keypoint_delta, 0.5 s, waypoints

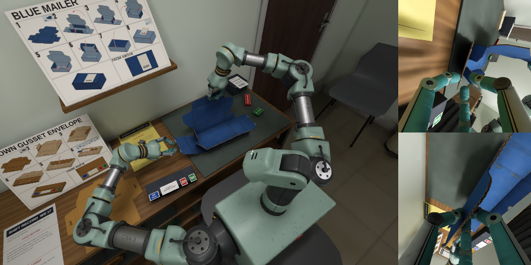R 22 625 742, -29 96 6, 38 17 -91, 0, tips 0 -7 146, 6 5 145, -3 6 145. L -183 763 540, 67 55 49, -7 -61 79, 20, tips 0 18 146, 15 -9 146, -16 -9 147. Base. Camera 862, -5 77 64, 100 6 0

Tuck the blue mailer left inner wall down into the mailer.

R499504499484493537515507462t500531477i468479467m532478464 L510580511537459478521471505t500501500i499500500m500500500
